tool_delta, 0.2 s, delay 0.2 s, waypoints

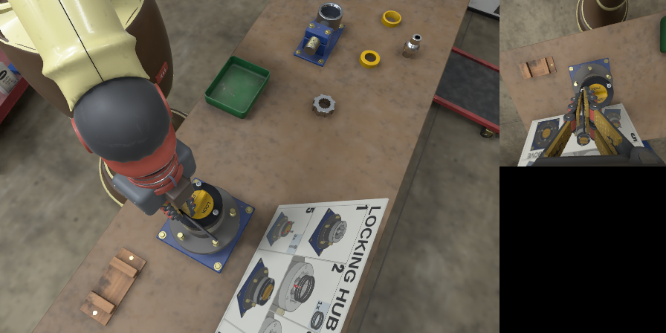R -114 540 160, 0 100 -2, 61 1 79, 4. Camera 726, 1 91 40, 100 -1 0

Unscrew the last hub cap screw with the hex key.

R504505500499501393496
